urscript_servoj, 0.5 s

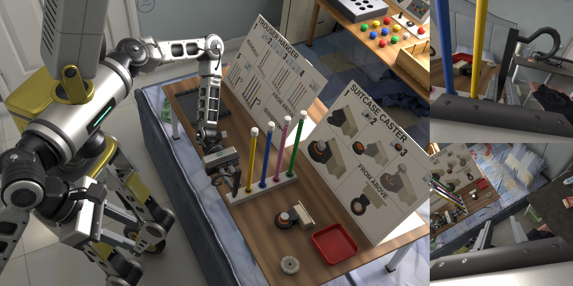R joints 85 70 -29 119 -78 103 23, 376 -278 760, 57 30 -77, 48 -88 1, 38. L joints 57 61 -116 111 -90 -47 -32, 421 147 387, 77 -64 -4, -64 -77 0, 15. Torso joints 397. Base. Camera 681 -559 1455, -27 59 -76, 91 42 0
servoj([1.4857, 1.2231, -0.5071, 2.0766, -1.3627, 1.7922, 0.4002]) # right
rq_move(168) # right
servoj([0.9920, 1.0633, -2.0251, 1.9326, -1.5642, -0.8271, -0.5629]) # left
rq_move(221) # left
set_torso([0.397])
set_base([0.000, 0.000, 0.0000])

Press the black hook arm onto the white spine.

servoj([1.4842, 1.2217, -0.5088, 2.0753, -1.3651, 1.7909, 0.3990]) # right
servoj([0.9763, 1.0434, -2.0267, 1.8943, -1.5798, -0.8355, -0.5440]) # left
rq_move(255) # left
